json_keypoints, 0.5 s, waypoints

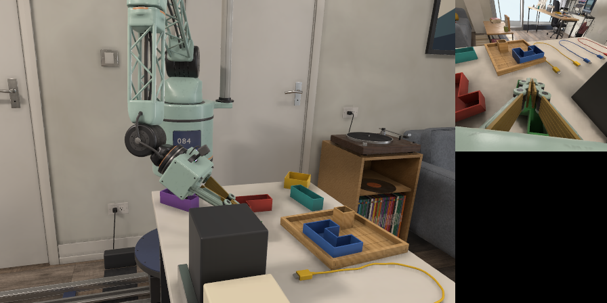R 859 40 57, 43 71 -56, 86 -52 0, 1. Camera 1596 -238 455, -93 27 -26, 27 96 3
{"arm": {"points": [807.4, -45.4, 123.6, 849.5, 45.6, 56.9, 867.9, 34.6, 56.9]}}

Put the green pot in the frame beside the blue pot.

{"arm": {"points": [848.5, 55.1, 194.8, 867.9, 153.1, 127.7, 887.0, 147.2, 127.6]}}
